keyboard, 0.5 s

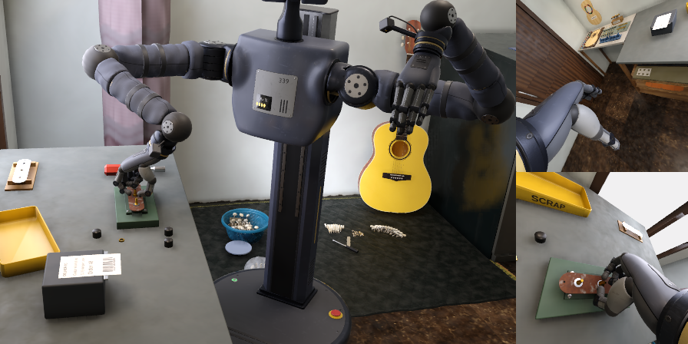R -269 705 1414, 0 100 -1, -98 1 20, 6, tips 18 32 106, 18 62 108, 6 44 74, -10 40 66, -21 39 59. L 325 394 1217, 0 100 0, 45 0 89, 96, tips 15 12 123, 21 -106 124, 4 -106 125, -13 -107 122, -28 -104 102. Camera 740, 2 40 92, 100 -6 0

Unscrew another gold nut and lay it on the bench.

R> r1 e10
